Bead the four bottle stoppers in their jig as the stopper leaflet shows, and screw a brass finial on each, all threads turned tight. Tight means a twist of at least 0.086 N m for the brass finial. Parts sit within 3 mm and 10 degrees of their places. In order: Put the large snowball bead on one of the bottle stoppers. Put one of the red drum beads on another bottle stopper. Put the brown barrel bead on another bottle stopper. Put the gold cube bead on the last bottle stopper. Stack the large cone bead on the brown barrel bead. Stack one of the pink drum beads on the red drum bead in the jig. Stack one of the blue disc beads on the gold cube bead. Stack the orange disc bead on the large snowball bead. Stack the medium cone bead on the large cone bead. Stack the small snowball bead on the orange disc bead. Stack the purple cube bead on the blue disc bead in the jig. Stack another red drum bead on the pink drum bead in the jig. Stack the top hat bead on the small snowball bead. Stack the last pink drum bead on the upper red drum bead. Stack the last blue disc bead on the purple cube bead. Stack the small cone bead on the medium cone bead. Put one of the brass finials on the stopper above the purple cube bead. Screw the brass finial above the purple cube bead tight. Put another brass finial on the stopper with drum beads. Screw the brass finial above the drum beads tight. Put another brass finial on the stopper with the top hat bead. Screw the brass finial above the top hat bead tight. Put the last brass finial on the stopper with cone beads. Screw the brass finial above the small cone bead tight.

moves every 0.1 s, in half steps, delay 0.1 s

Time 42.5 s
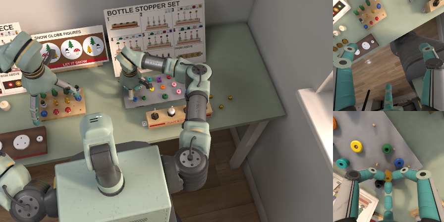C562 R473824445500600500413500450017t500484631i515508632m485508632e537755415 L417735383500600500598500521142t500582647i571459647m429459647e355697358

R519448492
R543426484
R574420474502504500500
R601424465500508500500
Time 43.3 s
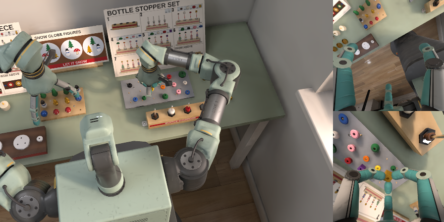C562 R496806438500600500410500456017t500484631i514508632m485508632e558745411 L417735383500600500598500521142t500582647i571459647m429459647e355697358

R631454455500514500500
R631454455498512500500
R631454455498512500500
R631454455498512498500
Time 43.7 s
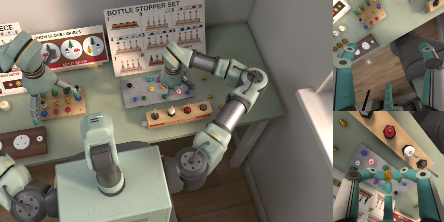C562 R517799431500600501407500463017t500484631i514508632m485508632e578741401 L417735383500600500598500521142t500582647i571459647m429459647e355697358

R631454455500512500500
R626456453500514498500
R615460458500512500500
R593466466500510498500e550480427
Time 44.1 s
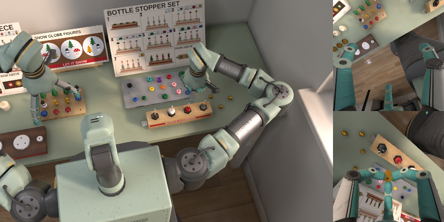C562 R538792425500600501405500470017t500484631i514508632m485508632e594737386 L417735383500600500598500521142t500582647i571459647m429459647e355697358

R560476477
hold
hold
hold
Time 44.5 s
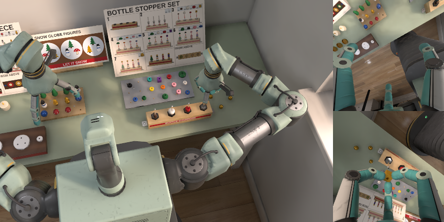C562 R548789421500600501404500473017t500484631i514508632m485508632e602734375 L417735383500600500598500521142t500582647i571459647m429459647e355696358

hold
hold
hold
hold
hold
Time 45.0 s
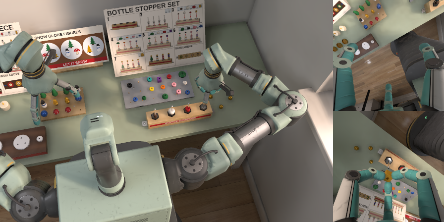C562 R548789421500600500404501473017t500484631i514508632m485508632e602734375 L417735383500600500598500521142t500582647i571459647m429459647e355696358

hold
hold
hold
R496498498
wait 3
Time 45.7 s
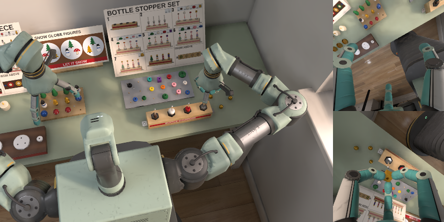C562 R548789421500600500404501473017t500484631i514508632m485508632e601734376 L417735383500600500598500521142t500582647i571459647m429459647e355696358

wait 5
Rt500503499m507498497
R498500496
R498512496500496500500
R496522496
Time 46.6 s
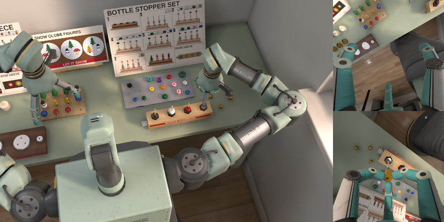C562 R548789421500600500404501473017t500484632i515508632m485508632e601734376 L417735383500600500598500521142t500582647i571459647m429459647e355696358

R498530498
R498528498500498500500
R498524498
R498518498
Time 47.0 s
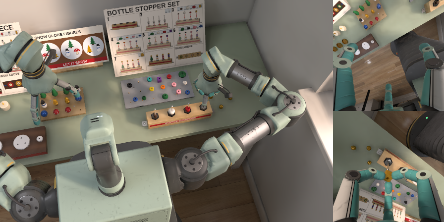C562 R548794421500600500404500471017t500484632i515508632m485508632e601736376 L417735383500600500598500521142t500582647i571459647m429459647e355696358

R498514498
R500518496
R500532496
R500548496
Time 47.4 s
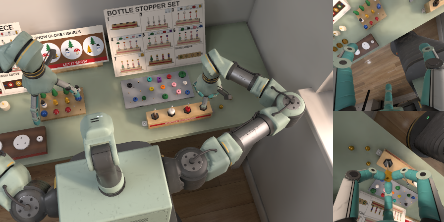C562 R548798421500600500404500471017t500484632i515508632m485508632e601737376 L417735383500600500598500521142t500582647i571459647m429459647e355696358

R498564498
R498564498
R498554498
R498536498t500501499i496499498m504499498
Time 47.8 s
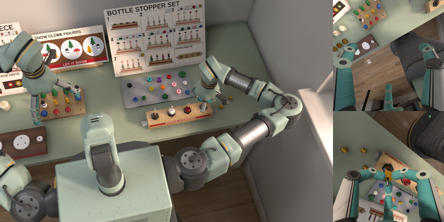C562 R548808421500600500404500471017t500484632i515508632m485508632e601740376 L417735383500600500598500521142t500582647i571459647m429459647e355696358

R498518498t500501500i499500500m501500500
Rt500499500i501501500m499501500
Rt500497500i502501500m498501500
Rt500496500i503502500m497502500
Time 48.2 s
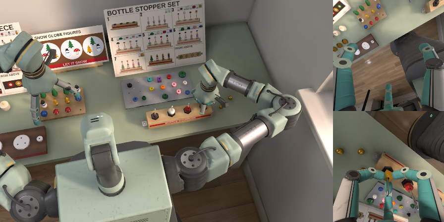C562 R548811421500600500404500471020t500483632i516509633m484509632e601742376 L417735383500600500598500521142t500582647i571459647m429459647e355696358

hold
R500498498
Rt500499500i501501500
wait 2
Rt500499501
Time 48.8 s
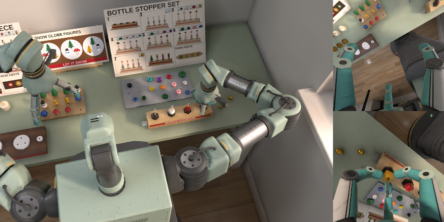C562 R548811421500600500404500471027t500479632i519511633m482511633e601742376 L417735383500600500598500521142t500582647i571459647m429459647e355696358

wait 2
R498478498t500494500i505503500m495503500
R498458498
R498434498t500496500
R498422500
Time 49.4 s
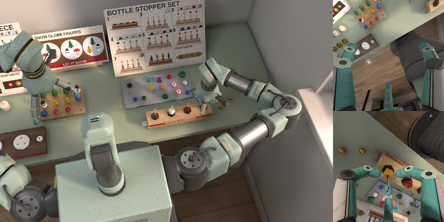C562 R548808421500600500404500471037t500473633i523513633m478513633e601741376 L417735383500600500598500521142t500582647i571459647m429459647e355696358

R490426521
R478442548
R467478579e454490568
R458512598500498500500
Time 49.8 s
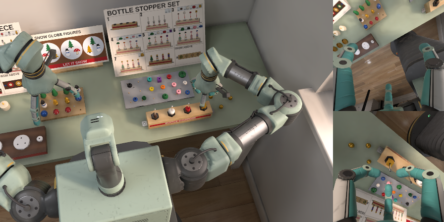C562 R546797426500600500404500471038t500472633i524514633m477513633e600738378 L417735383500600500598500521142t500582647i571459647m429459647e355696358

R455540608
R453552610
R455558610
R455560608
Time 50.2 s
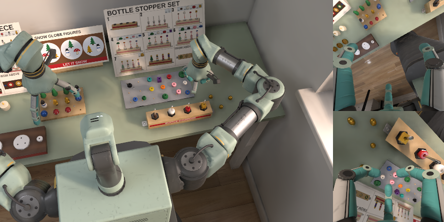C562 R539804443500600499404500470038t500472633i524514633m477513633e589739391 L417735384500600500598500521142t500582647i571459647m429459647e355697358

R455560608502498500500
R455558606
R460552594
R469542577
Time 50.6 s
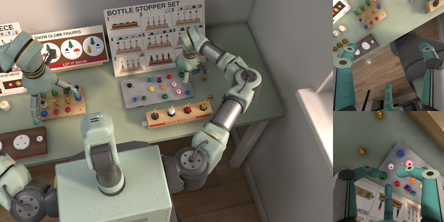C562 R531813461500600499405500470038t500472633i524514633m477513633e574744403 L417735383500600500598500521142t500582647i571459647m429459647e355696358

R480526548
hold
hold
hold
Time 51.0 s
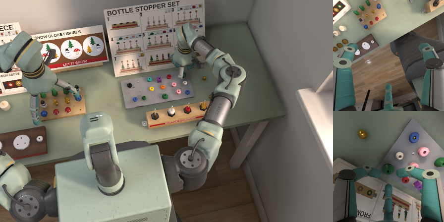C562 R528818469500600500405500470038t500472633i524514633m477513633e564748409 L417735383500600500598500521142t500582647i571459647m429459647e355696358

hold
hold
R500516498
R500532498
R500548498
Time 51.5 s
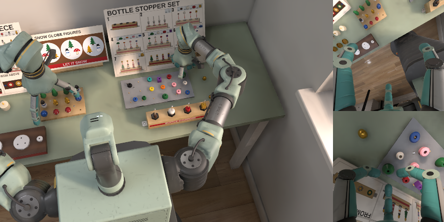C562 R528819469500600500405500470038t500472633i524514633m477513633e563748409 L417735383500600500598500521142t500582647i571459647m429459647e355696358

R500548498
R500534498
hold
hold
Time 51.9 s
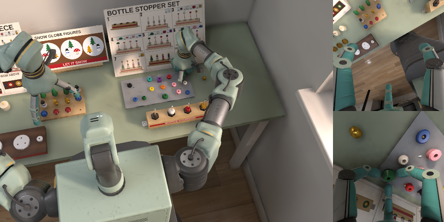C562 R528826469500600500405500470038t500472633i524514633m477513633e562752409 L417735383500600500598500521142t500582647i571459647m429459647e355696358

Rt500506500i496498500m504498500
hold
Rt500505500i496498500m504498500
Rt500503500i496497500m504497500
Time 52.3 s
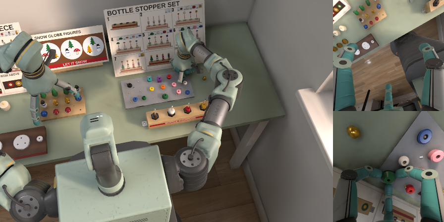C562 R528827469500600500405500470032t500477633i521512633m479512633e562753409 L417735383500600500598500521142t500582647i571459647m429459647e355696358

Rt500498500i500499500m504497500
Rt500500498i497498498m502499498
Rt500504497i493496496m506497496
Rt500507496i490495494m508496494
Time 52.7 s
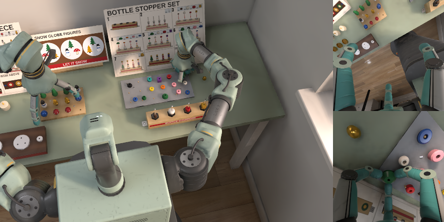C562 R528827469500600500405500470029t500477632i520511632m481510632e562753409 L417735383500600500598500521142t500582647i571459647m429459647e355696358

Rt500504498i493497496m506497496
Rt500504498
hold
Ri493496496m507497496
Rt500505497
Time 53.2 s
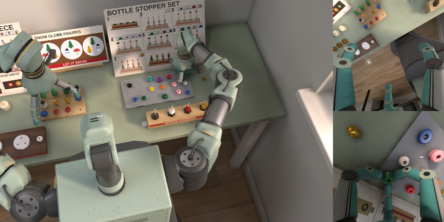C562 R528827469500600500405500470027t500478632i519510632m482510632e562753409 L417735383500600500598500521142t500582647i571459647m429459647e355696358

Rm507496496
Ri492496496
R500492496m508496496
R500482496
R495460488t500506497i492495495m508496495
R485434471
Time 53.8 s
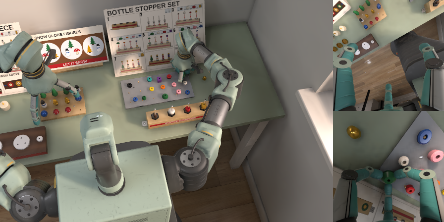C562 R528827469500600500405500470027t500478632i519511632m482510632e562752408 L417735383500600500598500521142t500582647i571459647m429459647e355696358

R471416446500498500500
R459414417500494500500i491495495m509495495
R447422396500488500500m509495494
R440432383498486500500
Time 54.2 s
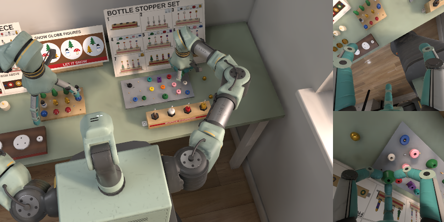C562 R525816463500600501405500469027t500478632i519510632m482510632e568746407 L417735383500600500598500521142t500582647i571459647m429459647e355696358

R437438379498484500500
R437442377498484500500
R435442377498486500500
R435444375498486500500
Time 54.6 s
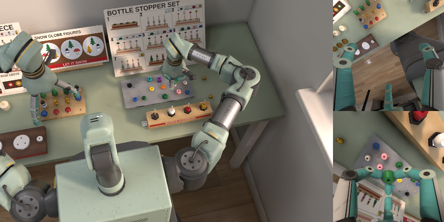C562 R515805444500600501408501461027t500478632i519510632m482510632e573742404 L417735383500600500598500521142t500582647i571459647m429459647e355696358

R435444375498488500500
R435444375498486500500
R440448385498488500500
R447454400498488500500
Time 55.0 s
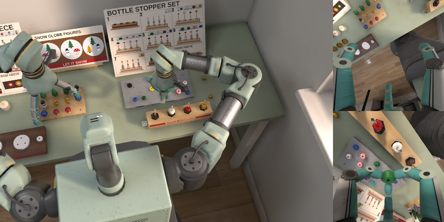C562 R505797424500600501411501454027t500478632i519510632m482510632e573739404 L417735383500600500598500521142t500582647i571459647m429459647e355696358

R461466425
R478478456
R490490479
hold
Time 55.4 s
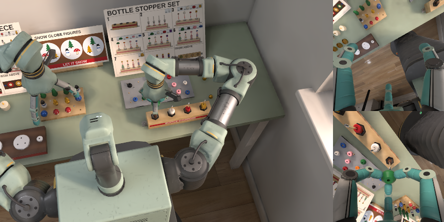C562 R498791411500600500413501450027t500478632i519510632m482510632e568736407 L417735383500600500598500521142t500582647i571459647m429459647e355696358

hold
hold
hold
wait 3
R500512500t500507496i491494494m509494494
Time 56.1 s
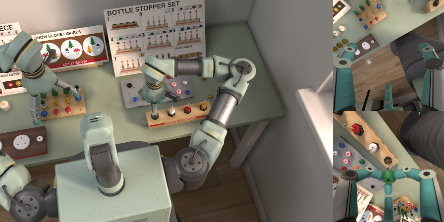C562 R498790410500600500414500450027t500478632i519510632m482510632e568736407 L417735383500600500598500521142t500582647i571459647m429459647e355696358

R500526500
R500538500
R500540500
R502532498
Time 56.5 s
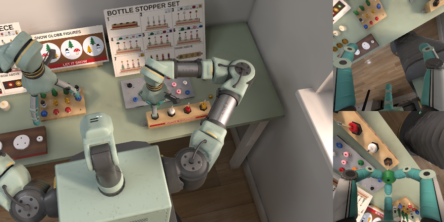C562 R498795410500600500414500450027t500478632i519510632m482510632e568739407 L417735383500600500598500521142t500582647i571459647m429459647e355696358

R500524498
R500516498
R500514498
R500524498
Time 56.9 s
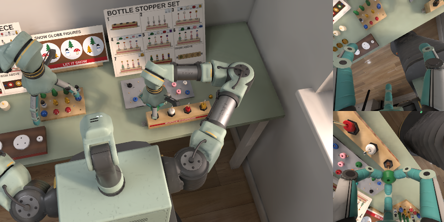C562 R498799411500600500414500450027t500478632i519510632m482510632e568742407 L417735383500600500598500521142t500582647i571459647m429459647e355696358

R500536498
R500550498
R500556498
R502548498
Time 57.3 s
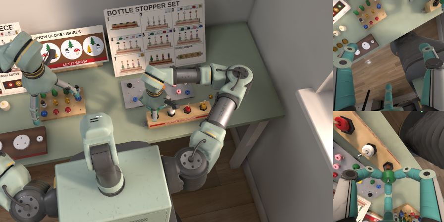C562 R498805411500600500414500450027t500478632i519510632m482510632e568745407 L417735383500600500598500521142t500582647i571459647m429459647e355696358

R500536498t500505497i493495496m506495496
R500520498t500502499i498498499m502498499e500504500
Rt500499500i501500500m500501500
Rt500498500i502501500m498502500
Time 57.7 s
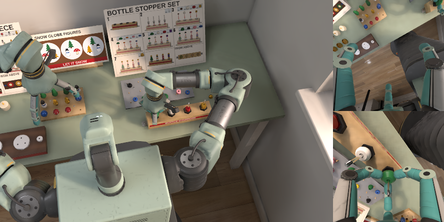C562 R498812411500600500414500450028t500477632i519510632m481509632e568749406 L417735383500600500598500521142t500582647i571459647m429459647e355696358

Rt500496500i503502500m497502500
hold
Ri501501500m498501500
Ri501501500m498501500
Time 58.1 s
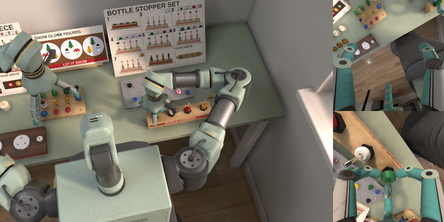C562 R498812411500600500413500450035t500473632i522512632m478512632e568748406 L417735383500600500598500521142t500582647i571459647m429459647e355696358

Rm499501500
Rm499501501
Ri500501501
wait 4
R502498498
hold
hold
R500478498
R500458498
R500432498
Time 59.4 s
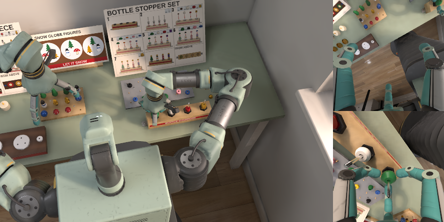C562 R498811411500600500414500450037t500473632i523513633m477513633e568748406 L417735383500600500598500521142t500582647i571459647m429459647e355696358

R504422502t500504501i496498500m504498500
R518426521t500505501i495497500m505498500
R538444547500500500500t500505500
R557478575500498502500t500501499i498499499m502499499
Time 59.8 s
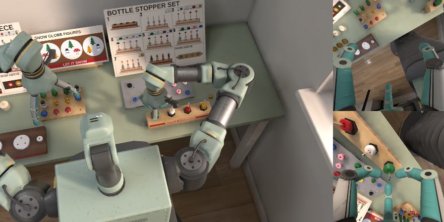C562 R499801411500600500414500450031t500476633i520512633m480512633e569742406 L417735383500600500598500521142t500582647i571459647m429459647e355696358

R572512594500496500500t500503498i495497497m506497497
R579542604500494500500t500499500i498499499m502499499
R581556605502494500500t500502499i495497498m505497498
R579568602502494500500t500500501i502501502m497501502
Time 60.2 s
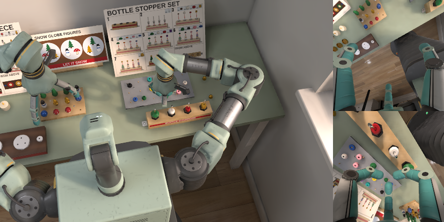C562 R509800425500600499414499448022t500479632i516509631m484509631e575739403 L417735383500600500598500521142t500582647i571459647m429459647e355696358

R575572596
R561576575
R543572555i502501500
R525552528
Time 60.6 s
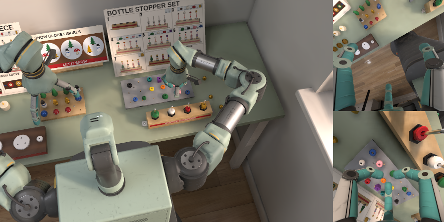C562 R521812441499600499416499446025t500479632i517510633m482510633e578744401 L417735383500600500598500521142t500582647i571459647m429459647e355696358

hold
hold
hold
R498498498
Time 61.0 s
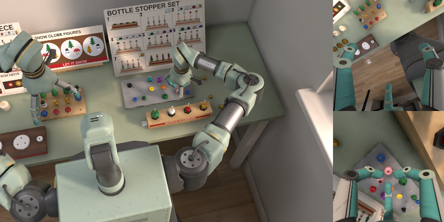C562 R524818445500600500416500446026t500479633i518511632m482510633e577747400 L417735383500600500598500521142t500582647i571459647m429459647e355696358

hold
hold
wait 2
R498510498
R498522498
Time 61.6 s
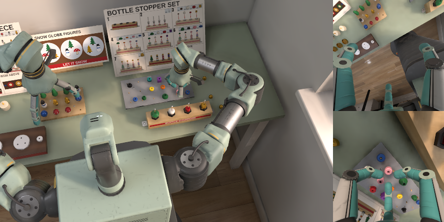C562 R524819445500600500416500446026t500479633i518511632m482510633e577747400 L417735383500600500598500521142t500582647i571459647m429459647e355696358

R498534500
R498532500
R498524498
hold
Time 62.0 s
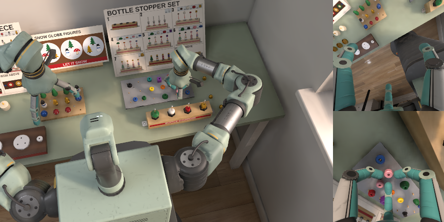C562 R523824446500600500416500446026t500479633i518511632m482510633e576750401 L417735383500600500598500521142t500582647i571459647m429459647e355696358

hold
Rt500505500i497498500m504498500
Ri496498500m505498500
Rt500505500i496498500m505497500
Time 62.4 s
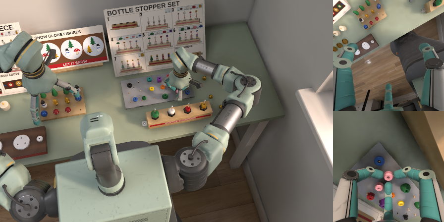C562 R523825446500600500416500446024t500480633i518510632m482510633e576751401 L417735383500600500598500521142t500582647i571459647m429459647e355696358

Rt500504500i496498500m505497499
Rt500504500i496498500m505497499
Rt500500499i499499499m502499499
R500498498t500501498i496497497m504498497
